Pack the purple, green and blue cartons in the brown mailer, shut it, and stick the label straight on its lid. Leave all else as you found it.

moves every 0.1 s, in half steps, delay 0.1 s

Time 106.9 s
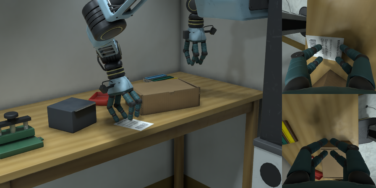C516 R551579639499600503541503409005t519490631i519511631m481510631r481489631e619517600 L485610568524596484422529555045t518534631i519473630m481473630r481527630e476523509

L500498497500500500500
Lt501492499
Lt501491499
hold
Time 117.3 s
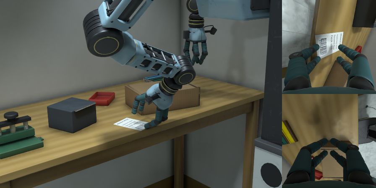C516 R551579639499600503541503409005t519490631i519511631m481510631r481489631e618517600 L500608560448577536437437544046t518531631i519469631m481469631r481529631e475531497

L492498503m500498500
Li500511498m500494500
L494496502i500512498m500493501
hold
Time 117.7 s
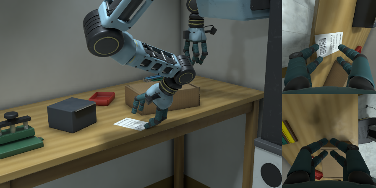C516 R551579639499600503541503409005t519490631i519511631m481510631r481489631e618517600 L499608561448577536437437544047t518531631i519468631m481474631r481529631e475531497

Li500513498
Li500498500m500499500
Li500493501
Li500492501
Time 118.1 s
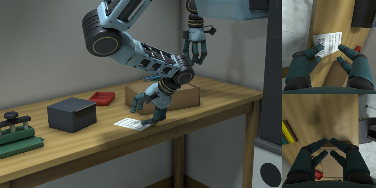C516 R550579639499600503541503409005t519490631i519511631m481510631r481489631e618517600 L498607561447577537437436544036t518531631i519478630m481470631r481529631e475531497

hold
hold
L499500498
hold
hold
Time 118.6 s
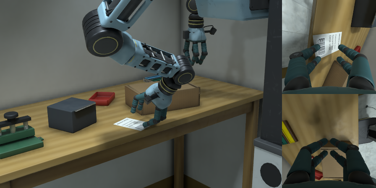C516 R551579639499600503541503409005t519490631i519511631m481510631r481489631e618517600 L499607561447577537437436544044t518531631i519471631m481470631r481529631e475531497

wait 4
L505496486
L506492475e491494494
L497494460
L482496449
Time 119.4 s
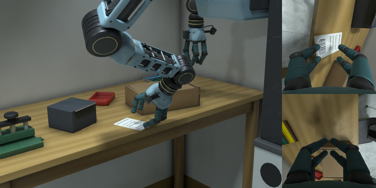C516 R551579639499600503541503409005t519490631i519511631m481510631r481489631e618517600 L499607559447577537437436544044t518531631i519471631m481470631r481529631e475531497

L471500442
L467502440
L469506446
L472510456
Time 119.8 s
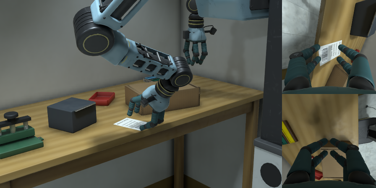C516 R551579639499600503541503409005t519490631i519511631m481510631r481489631e618517600 L495607551447577537437436544044t518531631i519471631m481470631r481529631e470529491

L482514473
L489516488
L496512498
hold
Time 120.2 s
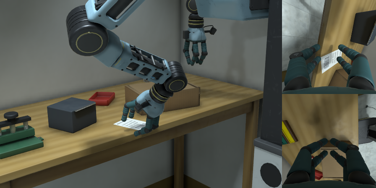C516 R551579639499600503541503409005t519490631i519511631m481510631r481489631e618517600 L492609545447577537437436544044t518531631i519471631m481470631r481529631e467528486

hold
hold
L500500500
L501502502
L499502506
